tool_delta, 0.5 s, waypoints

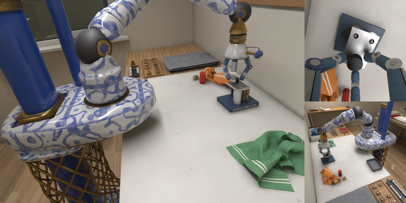R 304 354 744, 1 100 -2, -100 1 -3, 40, tips 0 -28 147, 24 14 146, -24 14 147. Base. Camera 463, -6 49 87, 99 13 0

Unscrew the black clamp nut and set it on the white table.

R500500500500500499489t500505500i496498500m506496500
